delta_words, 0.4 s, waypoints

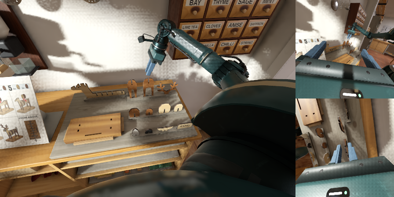R 2 340 555, -36 93 -6, -16 0 99, 21. L -490 260 173, 69 -10 72, 72 0 -69, 110. Base. Head -40 44. Camera 539, 0 69 72, 100 0 0

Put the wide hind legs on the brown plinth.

R left 6 down 1 near 3 tipright 1 L right 0 tipaway 0 B500500500
